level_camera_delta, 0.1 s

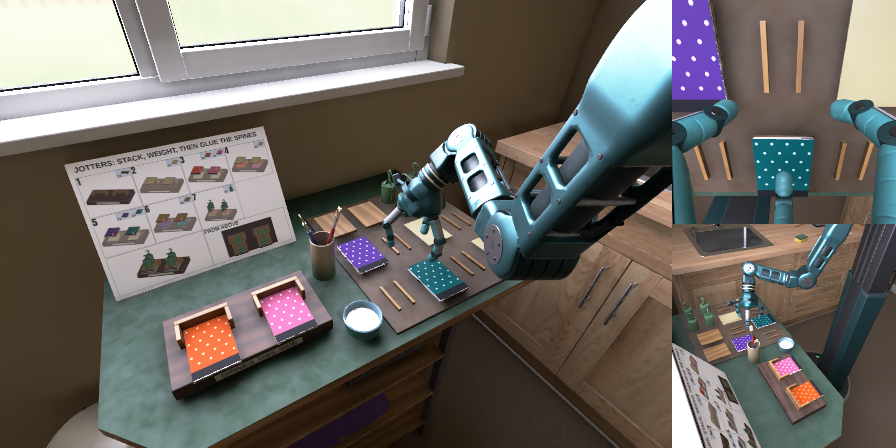R 171 488 598, -1 100 0, 100 1 -4, 94, tips 0 -56 152, 48 28 153, -47 27 152. Base. Camera 551, -1 59 81, 100 2 0

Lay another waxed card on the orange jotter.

R551503525500500499499t500500500i500500500m499500500 B500500500
